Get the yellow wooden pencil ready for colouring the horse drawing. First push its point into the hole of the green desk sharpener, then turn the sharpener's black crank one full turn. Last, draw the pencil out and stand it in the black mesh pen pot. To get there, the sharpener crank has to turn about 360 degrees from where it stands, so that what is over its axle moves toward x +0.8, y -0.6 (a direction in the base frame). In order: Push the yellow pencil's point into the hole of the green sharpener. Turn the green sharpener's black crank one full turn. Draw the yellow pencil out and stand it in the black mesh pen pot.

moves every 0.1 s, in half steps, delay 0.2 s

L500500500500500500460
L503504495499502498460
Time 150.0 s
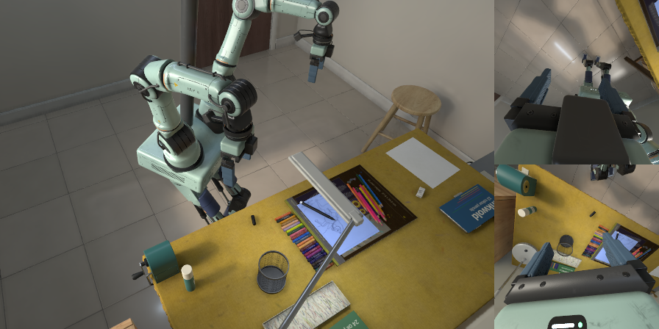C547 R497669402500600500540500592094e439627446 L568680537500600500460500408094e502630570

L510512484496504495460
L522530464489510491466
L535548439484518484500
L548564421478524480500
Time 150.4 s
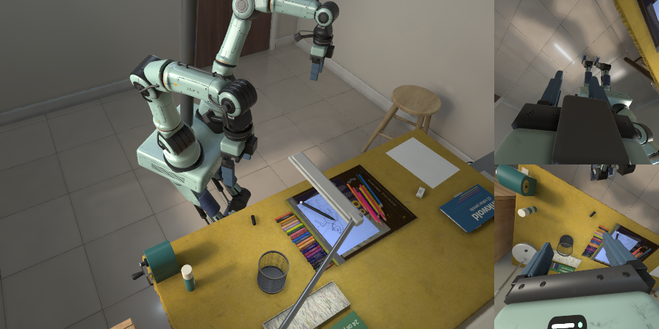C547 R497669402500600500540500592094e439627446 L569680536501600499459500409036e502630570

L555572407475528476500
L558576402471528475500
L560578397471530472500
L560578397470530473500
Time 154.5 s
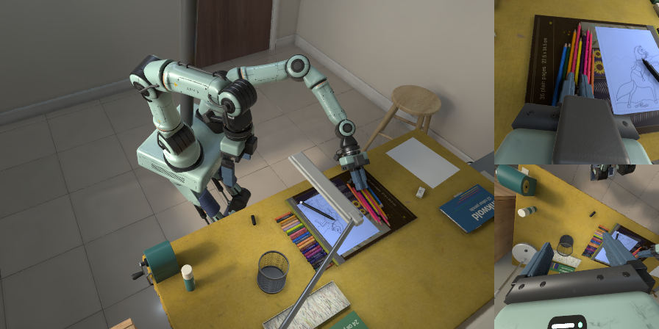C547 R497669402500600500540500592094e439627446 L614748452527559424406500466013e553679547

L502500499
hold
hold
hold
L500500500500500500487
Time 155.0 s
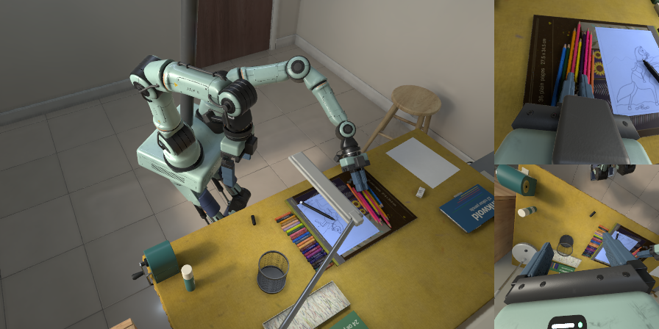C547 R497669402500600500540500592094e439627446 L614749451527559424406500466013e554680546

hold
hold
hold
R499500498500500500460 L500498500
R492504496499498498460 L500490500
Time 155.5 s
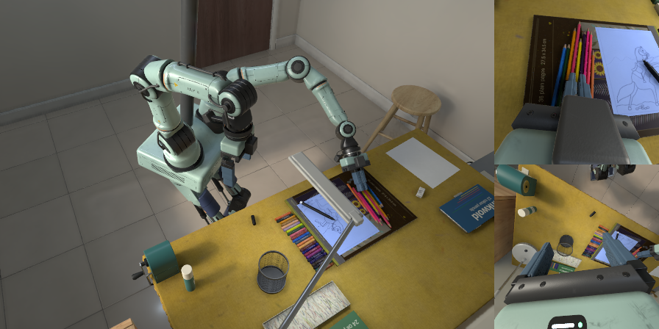C547 R497669402500600500540500592094e439627446 L614749451527559424406500466007e554680546

R481512490499494498460 L499478498
R461522481496488498487 L492460496
R443534472495484497500 L481444493500502500500
R428542464493480495500 L454444479500510497500
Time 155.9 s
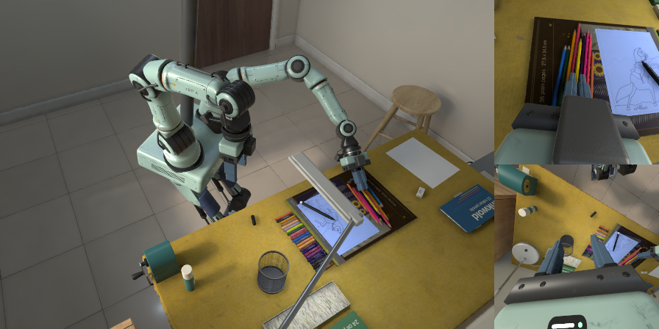C547 R496670401501600500538500592042e439627446 L614747451527559424406500466007e553679546

R421546462492476494500 L425454466499520496500
R418548459489474493500 L396470454498530491500
R418548459489474493500 L379480445497536490500
R416548458489474493500 L369488443497538490500
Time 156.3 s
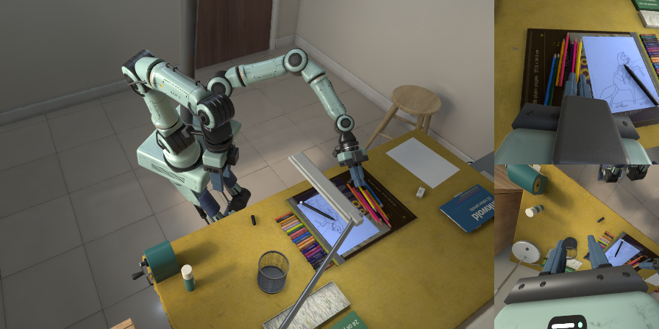C547 R485676395503600496528503596042e433626451 L607739448524558422404502472007e551672546

R416550458491476495500 L365490441497540490500
R416550458491476495500 L362492441495540491500
R416550458491476495500 L362492441495540491500
R417548460491474495500 L362492441495540491500
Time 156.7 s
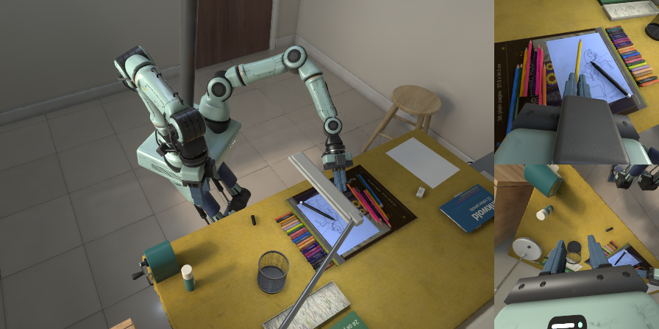C547 R473684389508599492515507599042e427626456 L587737439511556418401507491007e550671547

R417548460491474495500 L362492441497540490500
R418548459491474495500 L362492441497540490500
R417548457491476495500 L363492442497540490500
R418548459492476494500 L363492442497540490500
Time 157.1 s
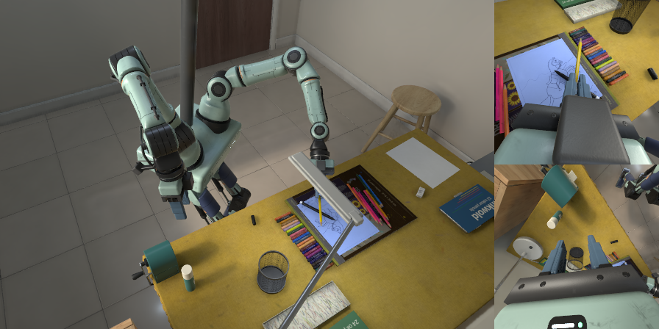C547 R460691383512599488501512599042e422627458 L565736430496554416401512512007e550671545

R417548460491476495500 L362492444497540490500
R417548460489474493500 L362494444497540490500
R416550458489474493500 L363494445497540490500
R416550458491474495500 L363492445497540490500
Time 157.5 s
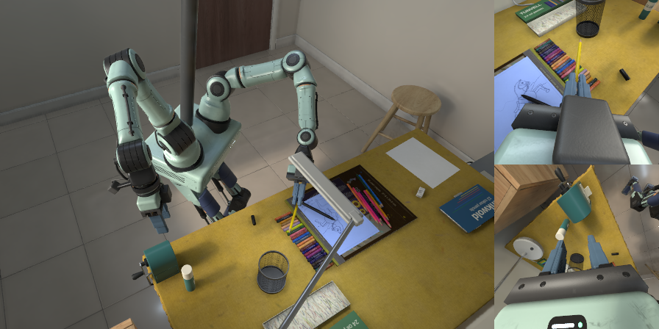C547 R447699376517597486489516598042e419628456 L544734421481553417407518533007e549671538

R418550459491474495500 L363494445497540490500
R424552462491476495500 L363492445497540490500
R429558465491476495500 L364494447497540490500e466502419
R440566472491476495500 L364492447495540491500e462502417
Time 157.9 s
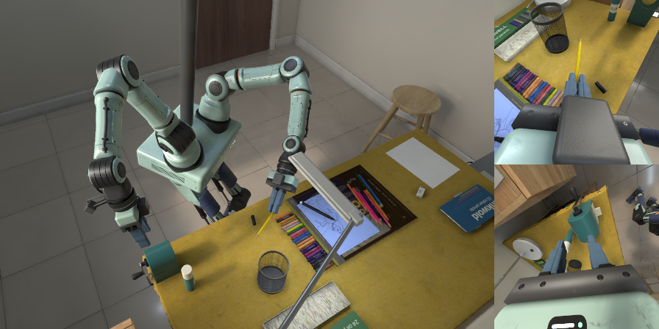C547 R434706370523596484476522595042e415630452 L523733412467553422417524551007e547671528

R448574476491474495500 L364494447495540491500e457504414
R462584482491474495500 L364492447497540490500e452506412
R471592488491476495500 L365494448497540490500e448510413
R481592493491478495500 L376494452497536490500
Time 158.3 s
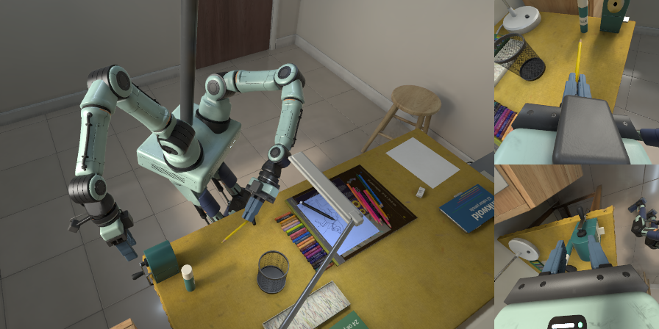C547 R425716365528594482464527589042e410634447 L502732404453553429432529567007e541672515

R486584496493480495500 L392496458496532493500
R492566496495484497500 L417496470498524494500
R496548498496488498500 L444498479499516496500
L470498489499510498500
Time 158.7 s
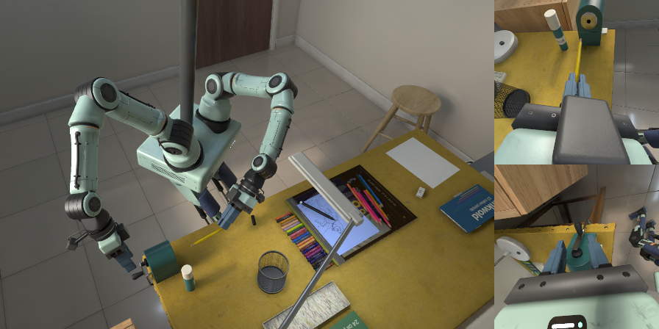C547 R422730364533593482455532583042e400641442 L483731397443555439447533578007e533673502

R498512501 L485500494
hold
L497500500500500500500
R500500500 L500500500
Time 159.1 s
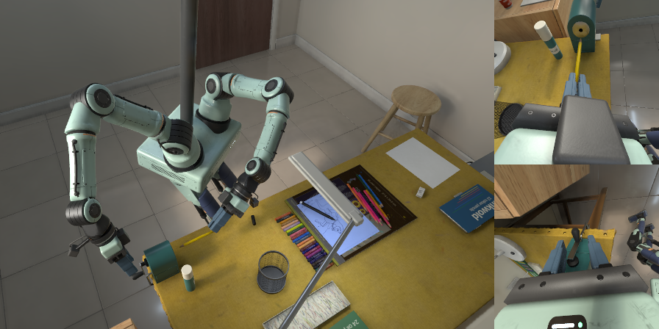C547 R421735364535592482452534581042e397645440 L478731395440555442452534581007e530674498

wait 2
R502504499 L497498497
R502506499 L491498492
R502514496 L483498486498500501500
R503520495 L476498481
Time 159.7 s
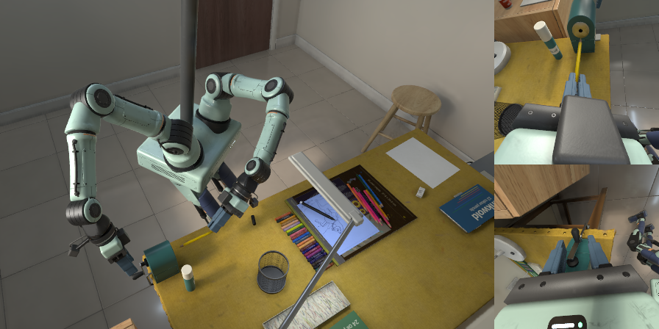C547 R421735364534592482452534581042e397645440 L477731395441555442452534581007e529674498

R505526491 L473498481
R507528489e499514480 L471498480
R507530489e498514478 L472500482
R505532491e498516478 L469500482
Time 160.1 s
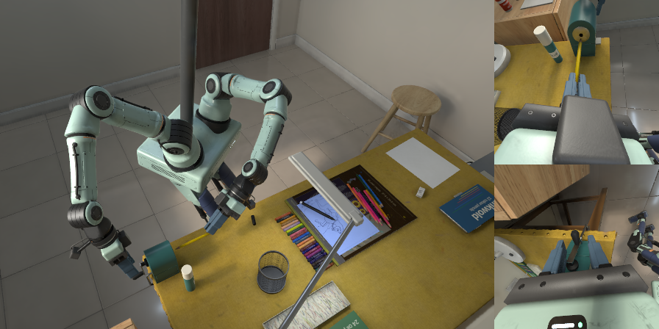C547 R422737363534592482452534581042e396646438 L474731392440555441452534581007e527675495

R505532491e496516480 L471498480
R507532489499500498500e496518480 L463498481
R504532489 L455498478
R503532487 L452500477
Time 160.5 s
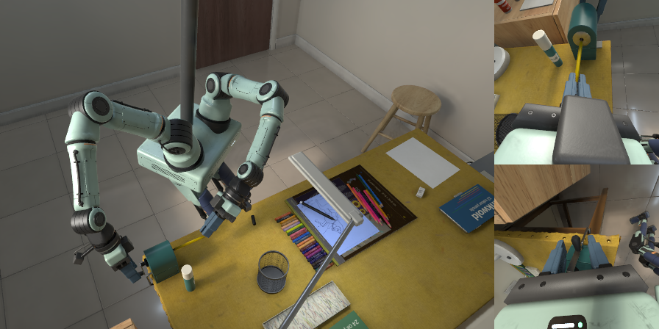C547 R423742362534592482452534581042e396649435 L472731390441555441452534581007e524675493

R504530489 L455500478
R504530489 L455500478
R504526492 L455498478
R502522493 L456498479
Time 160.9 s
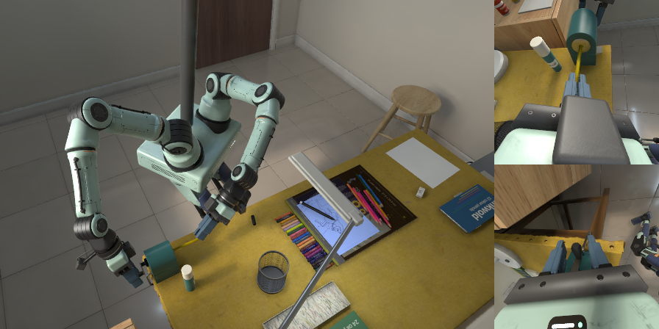C547 R424747360535592481452535581042e395651432 L467731387441556441452534581007e521675490

R500516494 L462498482
R500512494 L467500486
hold
hold
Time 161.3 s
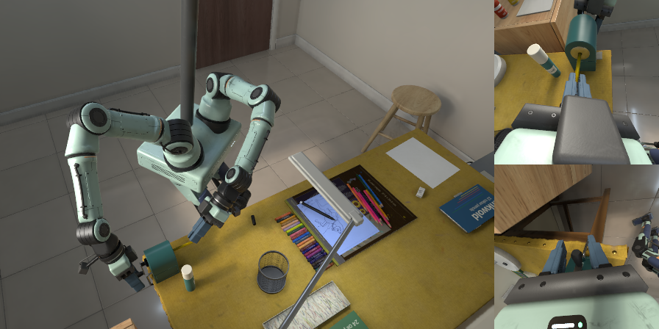C547 R424750359535592481452535581042e394654430 L463731384441556441452534581007e517676487

hold
hold
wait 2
R496502498
hold
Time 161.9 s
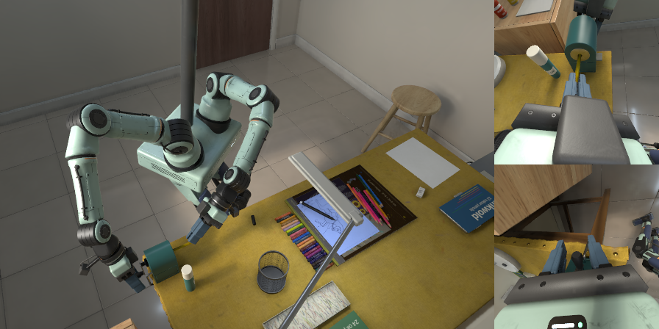C547 R425751358535592481452535581042e394654429 L462731384442556441452534581007e516676487

hold
R497502497502500499473
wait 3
R497502500 L482498494
R494502505500500500493 L486498496
R489496515500500500504 L489498499
R481490527 L493498501
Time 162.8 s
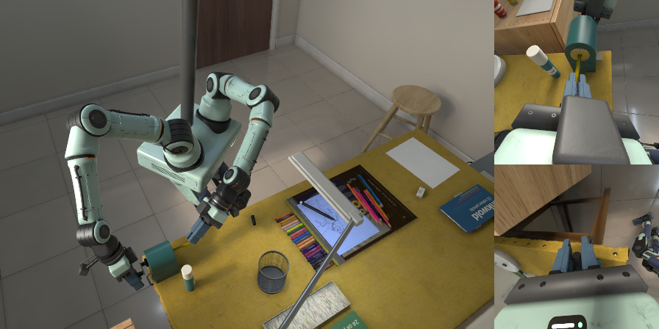C547 R424751358535592482452535581020e394655429 L462731384442556441452534581007e516676487

R474478540 L494498502
R469462547
R469446547
R472432539
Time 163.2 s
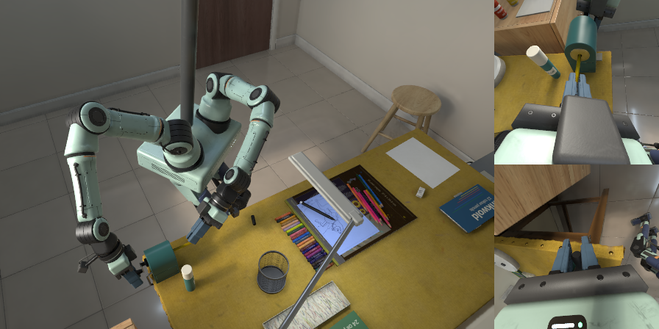C547 R423750361535592482452534581020e394653432 L462731384441556441452534581007e517676487

R481422527
R487416513e520460543
R497414497
R507418481
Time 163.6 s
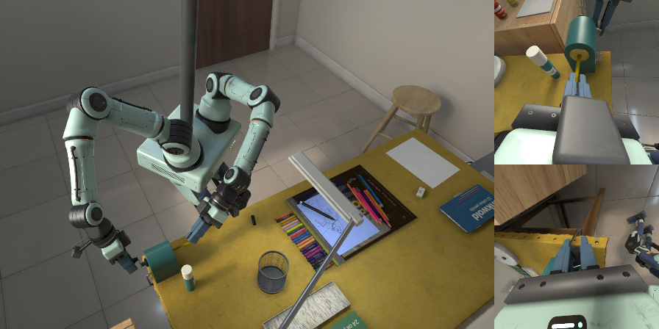C547 R419742368535592482452534581018e393647441 L462731384441555441452535581007e517676487

R516428466
R521440454
R528460443
R533480436
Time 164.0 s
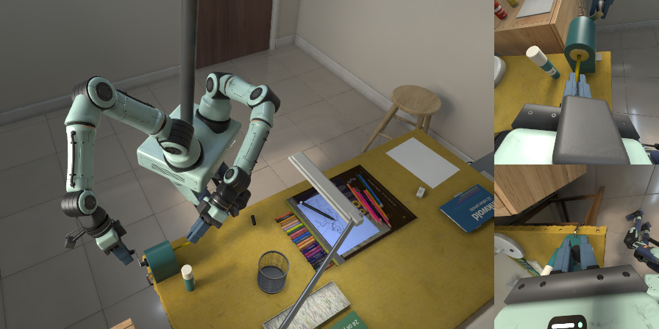C547 R419730368535592483452533581018e397642444 L462731384441555441452535581007e517676487

R536504434
R537524432
R534542438
R529558447
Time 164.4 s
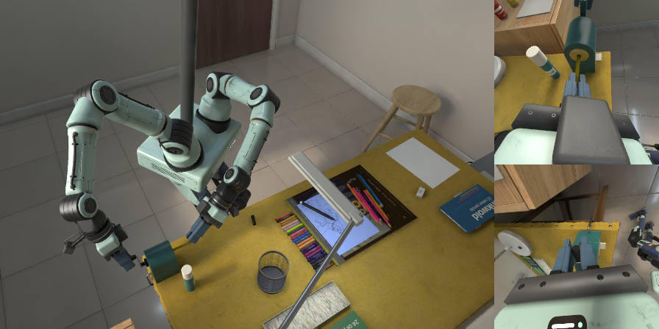C547 R424725360535592483452534581018e400643439 L462731385441555441452535581007e517676487

R522568461
R514574476
R502578493e490532472
R492576509
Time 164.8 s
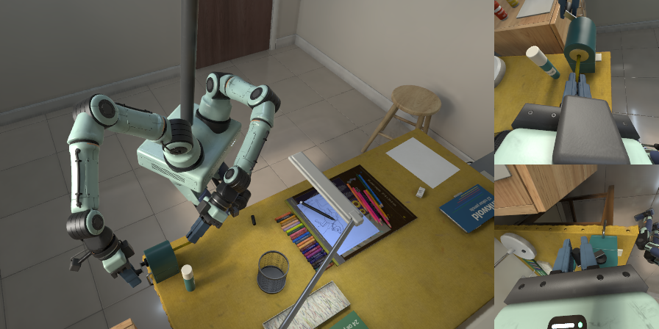C547 R429731351535592482452534581018e400648430 L462731385441555441452535581007e517676487

R484570524
R475562536
R470548546500500500510
R467532551
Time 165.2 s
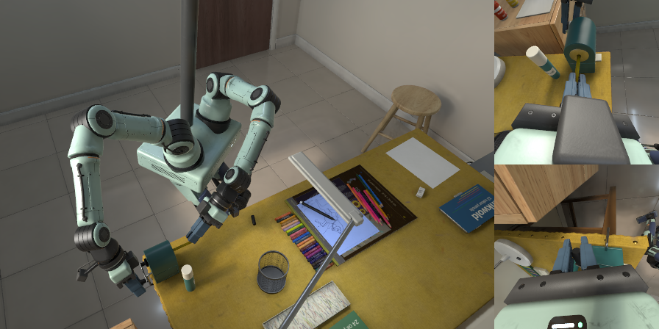C547 R429742350535592482452535581018e399653426 L462731384440555441452534581007e517676487

R469516547
R479504534
R487500522
R493500511500500500490
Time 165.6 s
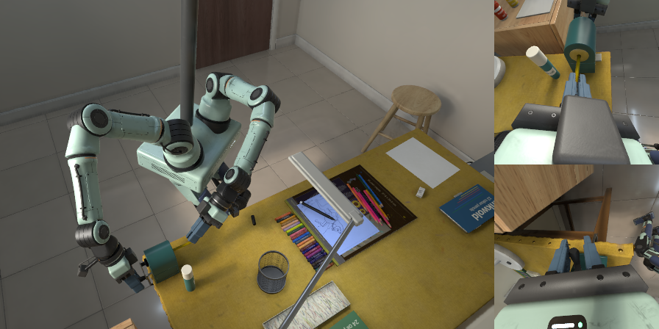C547 R425748357535592482452535581028e395653430 L462731384440555441452534581007e517676487

hold
hold
hold
hold
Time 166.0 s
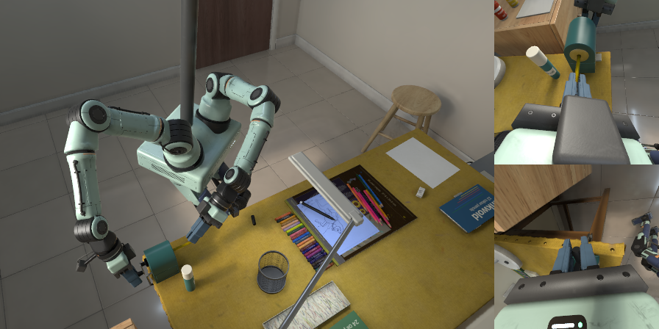C547 R423748360535592481452535581018e394652432 L462731384440555441452534581007e517676487

hold
R500500500500500500532 L503500503
R497500500 L511500507
R494494500 L522500513
R486484499 L535500520
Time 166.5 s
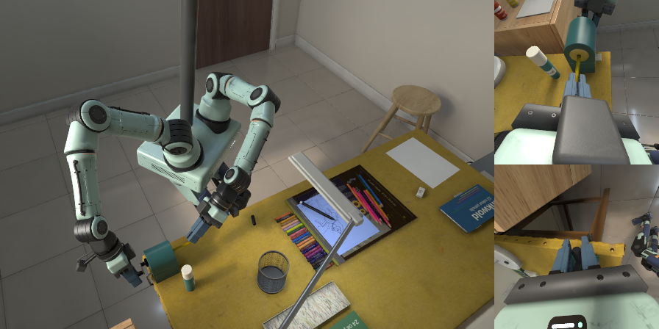C547 R423748360535592481452535581036e394652432 L462731385441555441452535581007e517676487

R475468498 L549500527
R462454495 L554500530
R451440491 L554500530
R443432488e499490517 L554500530
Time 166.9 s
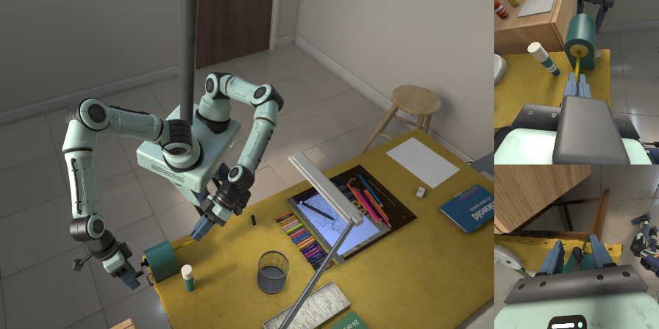C547 R421746359535592481452535581050e394652433 L465731387440554441452534581007e521676489

R442424481 L554500530
R442420478 L556498529500500497500
R448422476 L552490519498504486500
R452430477 L546480508497510474500
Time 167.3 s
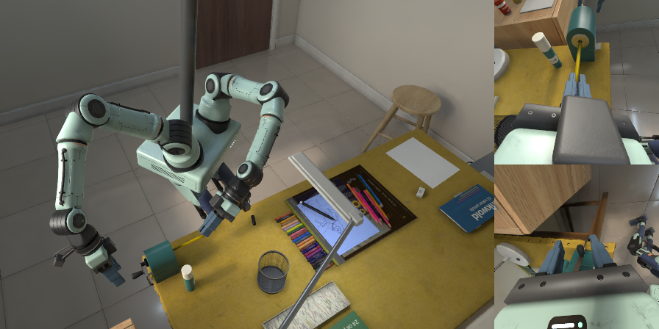C547 R412735357535592481452535581050e393650436 L472730391440554441452534581007e526676494

R463448481 L533470496493516464500
R473464486 L527466488492520457500
R485480492 L526462484491520455500
L530460483491520452500
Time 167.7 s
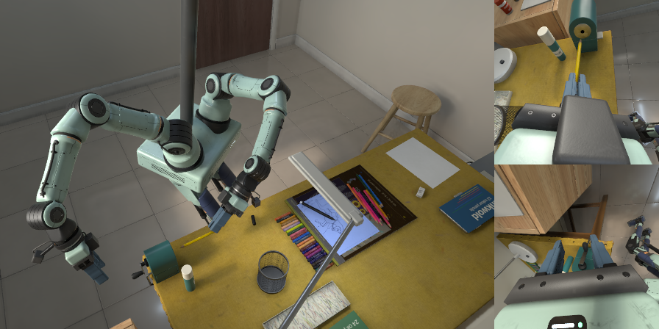C547 R405725354535592481452535581050e393651436 L479728392444560443461542582007e526672496

L530458483491520452500
L529458481491520452500
L527458483491520452500
L527458483491520452500
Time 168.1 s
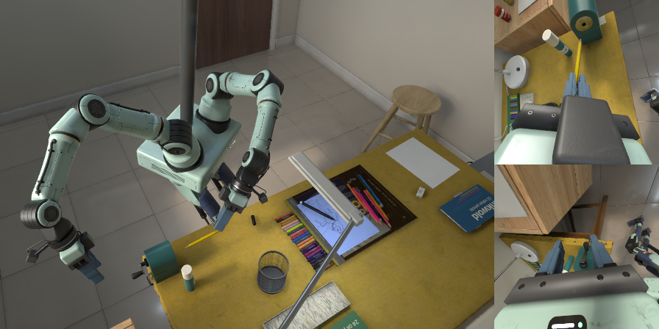C547 R404723353535592481452535581050e393651436 L483722390454571446483553583007e520666495

L527458483491520452500
L529458481491520452500
L529456481491520452500
L529456481491520452500
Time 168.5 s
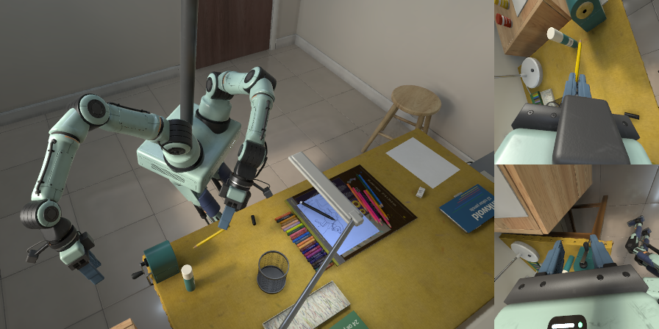C547 R404723353535592481452535581050e393651436 L487715387467578447506558581007e513662493

L529456481491520452500
L529456481490522454500
L530458480490522454500
L531460481490522454500
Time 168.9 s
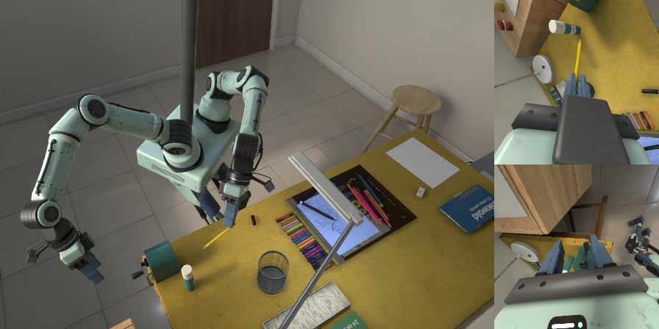C547 R404723353535592481452535581050e393651436 L492708384482582446529557577007e507660491

L534464482490520451500
L536466483490520451500
L538470486490520451500
L541474487490520454500
